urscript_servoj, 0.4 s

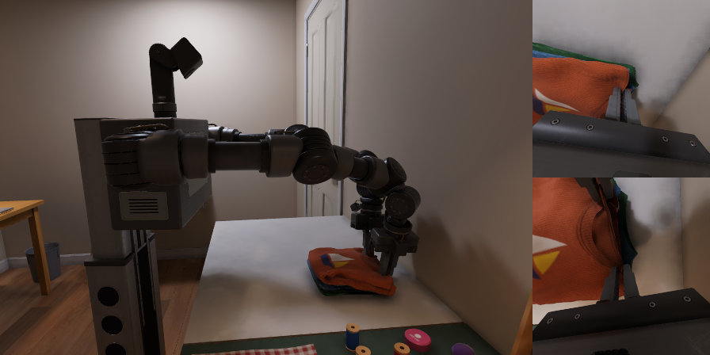R joints 92 -7 -136 35 -57 47 -131, 663 -82 59, -9 15 -98, 99 11 -8, 10. L joints 93 -8 -129 40 -57 40 65, 651 36 60, -6 -17 -98, 99 10 -8, 6. Torso joints 715. Base. Camera 362 -848 468, -3 98 -18, 100 3 -2
servoj([1.6104, -0.1293, -2.3677, 0.6075, -0.9864, 0.8275, -2.2907]) # right
rq_move(233) # right
servoj([1.6189, -0.1437, -2.2488, 0.6933, -0.9929, 0.6952, 1.1283]) # left
rq_move(242) # left
set_torso([0.715])
set_base([0.000, 0.000, 0.0000])

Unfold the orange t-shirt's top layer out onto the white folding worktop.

servoj([1.6147, -0.1113, -2.3354, 0.6435, -0.9974, 0.7900, -2.2910]) # right
rq_move(247) # right
servoj([1.6199, -0.1310, -2.2279, 0.7220, -0.9971, 0.6679, 1.1338]) # left
rq_move(254) # left
set_base([0.000, 0.000, -0.0003])
